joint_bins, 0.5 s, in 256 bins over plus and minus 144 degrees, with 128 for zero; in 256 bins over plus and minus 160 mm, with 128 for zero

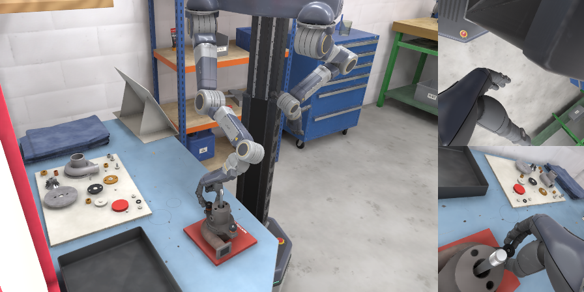R joints -38 43 -20 36 -18 -99 137, 482 27 102, 15 1 -99, 12 -99 1, 20, tips 15 29 125, 23 64 125, 6 64 125, -10 43 56, -22 42 51. L joints -17 -62 -17 120 0 -103 0, -147 186 189, -91 39 -14, -2 29 96, 96, tips 15 12 123, 21 -106 124, 4 -106 125, -13 -107 122, -28 -104 102. Torso joints 716. Base. Camera 1327 423 869, -79 -35 -50, -42 91 3

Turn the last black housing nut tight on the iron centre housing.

144 109 117 157 122 148 86 64 128 126 128 128 129 128 128 129 128 128 128 128 128 128 128 128 128 128 128 128 128 128 255 128 128 128 128 128 128 128 128 128 128 128 128 128 128 128 128 128 128 128
